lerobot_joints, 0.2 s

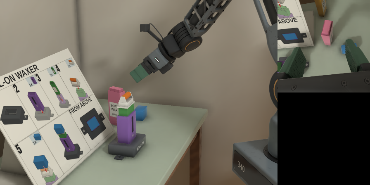R joints 69 20 116 -87 -27 -120, 325 -457 189, 65 -43 -62, -54 -84 2, 78. Torso joints 499. Base. Camera 667 886 569, -23 -92 -31, -97 25 -3
{"j1.pos": 69.3, "j2.pos": 20.4, "j3.pos": 115.8, "j4.pos": -86.6, "j5.pos": -27.2, "j6.pos": -119.7, "grip.pos": 83, "t1.pos": 499.5, "forward.pos": 0.0, "left.pos": 0.0, "turn_left.pos": 0.0}

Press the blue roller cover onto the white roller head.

{"j1.pos": 73.4, "j2.pos": 29.7, "j3.pos": 108.8, "j4.pos": -87.8, "j5.pos": -30.7, "j6.pos": -122.8, "grip.pos": 83, "t1.pos": 499.4, "forward.pos": 0.0, "left.pos": 0.0, "turn_left.pos": 0.0}
